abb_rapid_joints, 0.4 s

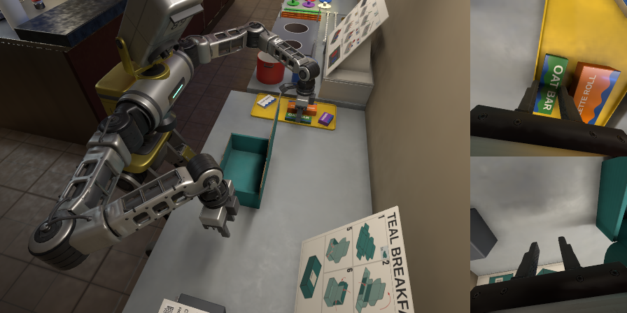R joints 97 82 -85 126 90 -91 43, 369 -327 125, 21 1 -98, -2 100 0, 36. L joints 92 50 -100 86 92 -82 35, 498 285 25, 0 0 -100, 2 100 0, 35. Torso joints 316. Base. Camera 476 -637 753, -18 64 -74, 96 27 0
T_ROB_R: MoveAbsJ [97.4,81.8,-84.7,126.0,90.1,-90.7,42.9], vmax, fine, tool0;
T_ROB_R: g_MoveTo 35.5;
T_ROB_L: MoveAbsJ [92.4,50.0,-100.3,86.5,92.1,-81.6,35.1], vmax, fine, tool0;
T_ROB_L: g_MoveTo 34.6;
Set_torso [315.6];
Set_base [0.0,0.0,0.0];

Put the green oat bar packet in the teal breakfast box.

T_ROB_L: MoveAbsJ [93.2,50.3,-99.9,87.0,92.4,-82.6,35.3], vmax, fine, tool0;
T_ROB_L: g_MoveTo 32.6;
Set_base [-0.1,0.0,0.0];
